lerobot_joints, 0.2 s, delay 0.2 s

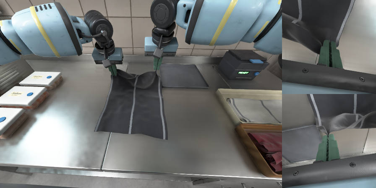R joints 140 13 -98 74 98 -84 58, 610 -44 163, 24 2 -97, -4 100 1, 2. L joints 136 28 -101 82 -86 82 -125, 624 157 117, 24 1 -97, -3 100 0, 2. Torso joints 379. Base. Head 3 46. Camera 205 4 403, 70 3 -72, 5 -100 0
{"right_j1.pos": 139.6, "right_j2.pos": 13.1, "right_j3.pos": -98.2, "right_j4.pos": 73.9, "right_j5.pos": 98.4, "right_j6.pos": -84.4, "right_j7.pos": 57.7, "right_grip.pos": 2, "left_j1.pos": 135.7, "left_j2.pos": 28.0, "left_j3.pos": -100.5, "left_j4.pos": 82.0, "left_j5.pos": -86.3, "left_j6.pos": 81.7, "left_j7.pos": -124.8, "left_grip.pos": 2, "t1.pos": 379.2, "forward.pos": 0.0, "left.pos": 0.0, "turn_left.pos": 0.0, "pan.pos": 2.9, "tilt.pos": 45.7}

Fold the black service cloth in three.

{"right_j1.pos": 138.1, "right_j2.pos": 12.9, "right_j3.pos": -98.5, "right_j4.pos": 73.4, "right_j5.pos": 97.8, "right_j6.pos": -83.9, "right_j7.pos": 57.4, "right_grip.pos": 0, "left_j1.pos": 134.3, "left_j2.pos": 27.6, "left_j3.pos": -100.8, "left_j4.pos": 80.9, "left_j5.pos": -86.6, "left_j6.pos": 80.8, "left_j7.pos": -125.9, "left_grip.pos": 0, "t1.pos": 379.2, "forward.pos": -0.1, "left.pos": -0.1, "turn_left.pos": 0.0, "pan.pos": 2.9, "tilt.pos": 45.8}
